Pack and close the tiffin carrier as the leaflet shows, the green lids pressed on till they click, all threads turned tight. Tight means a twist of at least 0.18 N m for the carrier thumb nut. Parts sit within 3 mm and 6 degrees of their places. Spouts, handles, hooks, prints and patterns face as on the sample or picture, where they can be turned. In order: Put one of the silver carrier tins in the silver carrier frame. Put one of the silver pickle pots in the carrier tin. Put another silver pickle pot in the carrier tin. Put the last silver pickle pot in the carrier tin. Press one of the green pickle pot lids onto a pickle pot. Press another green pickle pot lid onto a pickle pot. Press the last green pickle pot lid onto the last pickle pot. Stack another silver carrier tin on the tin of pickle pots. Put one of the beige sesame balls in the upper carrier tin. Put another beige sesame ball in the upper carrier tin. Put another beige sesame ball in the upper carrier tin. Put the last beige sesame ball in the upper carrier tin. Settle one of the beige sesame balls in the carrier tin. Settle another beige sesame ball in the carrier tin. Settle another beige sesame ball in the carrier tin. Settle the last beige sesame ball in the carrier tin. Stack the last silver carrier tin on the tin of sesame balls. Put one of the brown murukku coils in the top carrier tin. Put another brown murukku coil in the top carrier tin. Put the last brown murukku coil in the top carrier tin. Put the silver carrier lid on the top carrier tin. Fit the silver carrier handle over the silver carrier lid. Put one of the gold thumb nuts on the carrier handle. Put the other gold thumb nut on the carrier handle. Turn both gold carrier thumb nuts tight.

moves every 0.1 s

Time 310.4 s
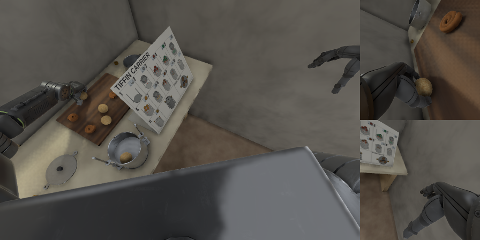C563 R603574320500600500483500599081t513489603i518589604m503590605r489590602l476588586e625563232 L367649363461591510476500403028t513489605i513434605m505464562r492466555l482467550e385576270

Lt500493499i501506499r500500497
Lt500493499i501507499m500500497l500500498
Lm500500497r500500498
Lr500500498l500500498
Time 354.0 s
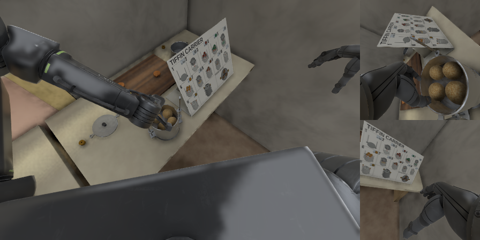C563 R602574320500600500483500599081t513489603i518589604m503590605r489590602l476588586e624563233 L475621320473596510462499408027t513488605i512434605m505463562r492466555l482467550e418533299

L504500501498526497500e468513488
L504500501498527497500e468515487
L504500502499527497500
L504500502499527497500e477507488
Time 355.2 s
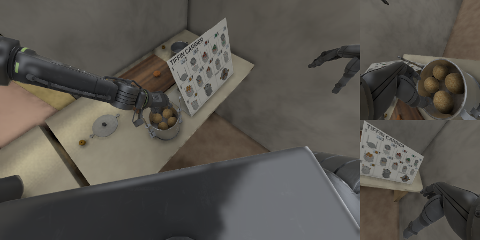C563 R602574320500600500483500599081t513489603i518589604m503590605r489590602l476588586e624563233 L481622323494598520406501467031t513490605i512431605m505463563r492466555l482467550e407531292

L504500503499526497500
L504499502499526497500
L504499503499527497500e529484508
L504500502499527498500e524492508
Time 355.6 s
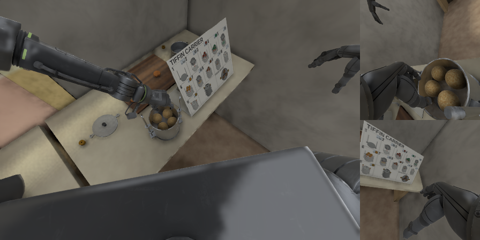C563 R602574319500600500483500599081t513489603i518589604m503590605r489590602l476588586e624563233 L483622324503598519400504494031t513490605i512431605m505463563r492466555l482467550e414524294

L504501502498526498500e518500508
L503501501498524499500e513505508
L502501501498520499500
L501500500499514499500
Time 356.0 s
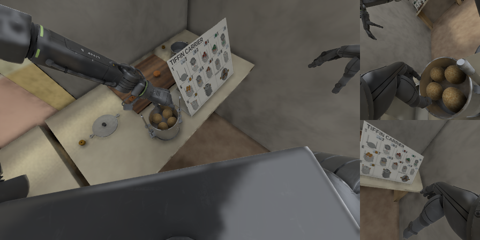C563 R602574319500600500483500599081t513489603i518589604m503590605r489590602l476588586e624563233 L484623325510598516402506520031t513490605i512431605m505463563r492466555l482467550e419525296

L501500500499509499500
hold
hold
L499499499500501500500
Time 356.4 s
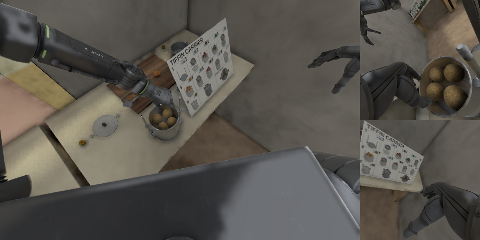C563 R602574319500600500483500599081t513489603i518589604m503590605r489590602l476588586e624563232 L485623325511598514404507528031t513490605i512431605m505463563r492466555l482467550e420526297

hold
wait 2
L499506499
L500513499501501500500
L500519499
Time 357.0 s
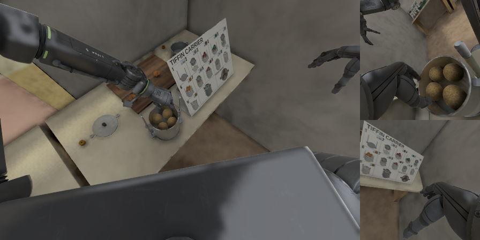C563 R602574319500600500483500599081t513489603i518589604m503590605r489590602l476588586e624563233 L485624326511598514404507528031t513490605i512431605m505463563r492466555l482467550e420527298

L500522499
L499522499
L499521499
L499518498
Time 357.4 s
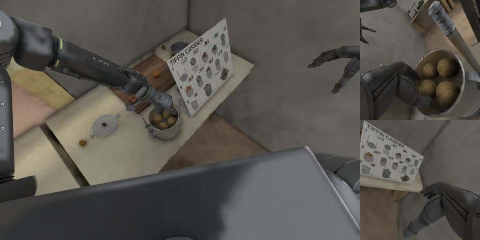C563 R602574319500600500483500599081t513489603i518589604m503590605r489590602l476588586e624563232 L485631325512598515405507529031t513490605i512431605m505463563r492466555l482467550e420533299

L499513499
L499509499
hold
hold
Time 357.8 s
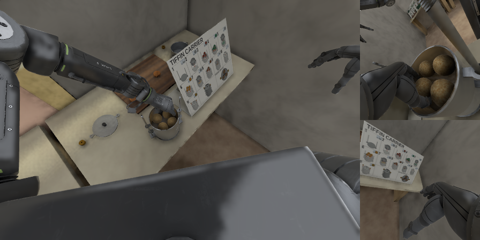C563 R602574319500600500483500599081t513489603i518589604m503590605r489590602l476588586e624563233 L485634326512598515405507529031t513490605i512431605m505463563r492466555l482467550e420535300

Lr500501501
L499503499
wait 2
L499501499t500497500i500503500
L499499499t500495500i500505500r500500499
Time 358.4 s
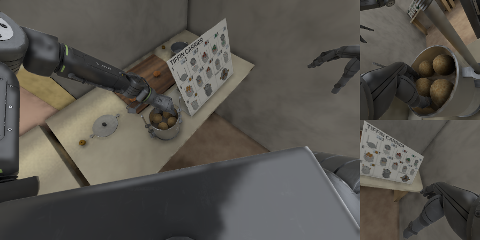C563 R602574320500600500483500599081t513489603i518589604m503590605r489590602l476588586e624563233 L485634326512598516405507529030t513490605i512431605m505463563r492467556l482467550e420536301

hold
Lt500500499i500502500
Lt500496499i500504499m500500499l500500499
Li501505499m500500497r500500498l500500498
